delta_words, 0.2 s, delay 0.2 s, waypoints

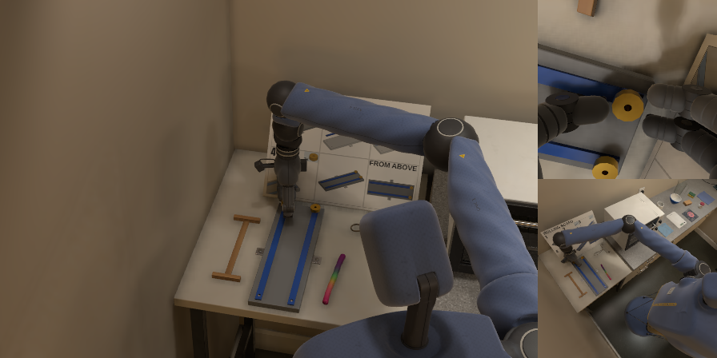R 49 1502 1730, 1 100 1, -2 -1 100, 30, tips 0 -27 158, 15 26 160, -15 25 160. Base. Camera 1527, 0 63 78, 100 0 0

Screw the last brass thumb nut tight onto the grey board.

R left 2 near 1 ccw 1 close 1t500501500i500500500m500500500 B500500500
